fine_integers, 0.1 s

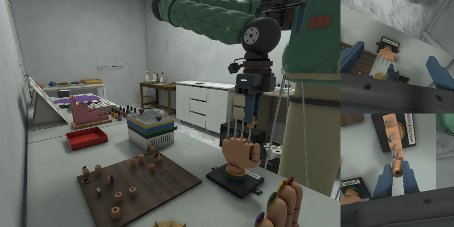R 655 -120 1019, 0 0 -100, -98 19 0, 18. L 441 -134 1262, 0 0 -100, 0 100 0, 110. Base. Camera 1161 31 1167, -72 -64 -27, -66 75 -2
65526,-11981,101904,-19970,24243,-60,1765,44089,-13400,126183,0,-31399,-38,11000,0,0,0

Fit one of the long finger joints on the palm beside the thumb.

65559,-12022,98976,-19956,24215,-5,0,44075,-13394,126197,1,-31392,-47,11000,3,-3,0
